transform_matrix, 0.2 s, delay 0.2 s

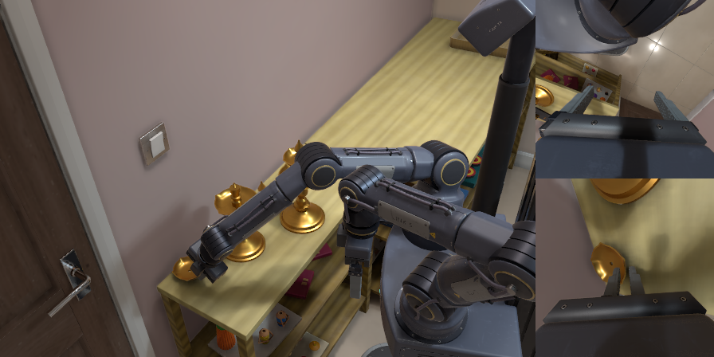R 679 37 815, 44 -24 -87, -76 41 -50, 16. L 221 200 1101, 0 0 -100, 0 100 0, 110. Base. Camera 157 971 1970, 24 -74 -62, -97 -24 -7
right matrix: -0.469 -0.765 0.441 0.679 -0.883 0.405 -0.236 0.037 0.002 -0.501 -0.866 0.815; gripper: 0.016
left matrix: -1.000 0.000 -0.002 0.221 0.000 1.000 0.000 0.200 0.002 0.000 -1.000 1.101; gripper: 0.110
base: 0.000 0.000 0.000

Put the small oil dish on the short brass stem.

right matrix: -0.470 -0.764 0.442 0.685 -0.883 0.406 -0.236 0.032 0.001 -0.501 -0.866 0.801
left matrix: -1.000 0.000 -0.001 0.221 0.000 1.000 0.001 0.200 0.001 0.001 -1.000 1.101
